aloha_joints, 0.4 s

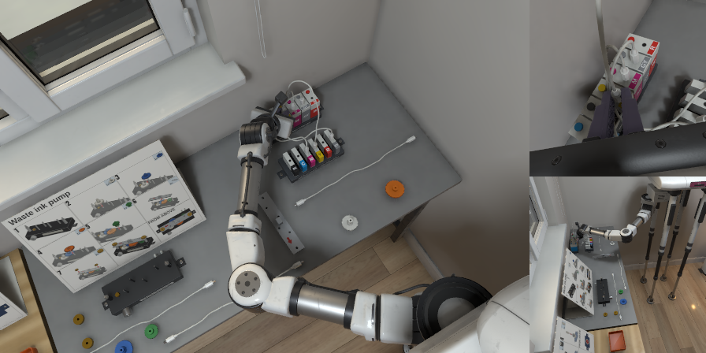R joints -54 79 92 88 -97 -44 25, 893 -39 129, 45 -57 -69, -78 -62 0, 11. Torso joints 652. Base. Camera 309 246 1245, 37 -12 -92, -49 -87 -8
[-0.938, 1.378, 1.598, 1.537, -1.687, -0.775, 0.431, 0.10, 0.652, 0.000, 0.000, 0.000]

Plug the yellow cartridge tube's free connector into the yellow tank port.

[-0.920, 1.360, 1.576, 1.470, -1.715, -0.800, 0.497, 0.00, 0.652, 0.000, 0.000, 0.000]
